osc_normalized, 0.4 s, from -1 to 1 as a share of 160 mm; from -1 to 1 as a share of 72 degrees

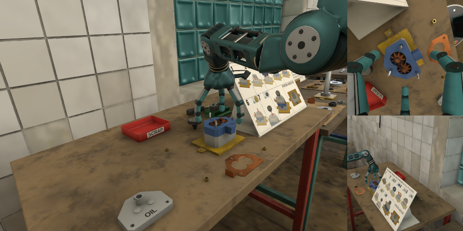R 563 -118 104, -1 0 -100, -62 79 0, 124, tips 0 -71 153, 61 35 153, -61 35 153. Base. Camera 101 353 346, 79 -51 -34, -56 -83 -8

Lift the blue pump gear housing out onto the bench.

[0.024, -0.020, -0.112, 0.002, 0.004, -0.009, -0.69, 0.000, 0.000, 0.000, 0.000, 0.000, 0.000, 0.000, 0.000, 0.000, 0.000, 0.000, 0.000]
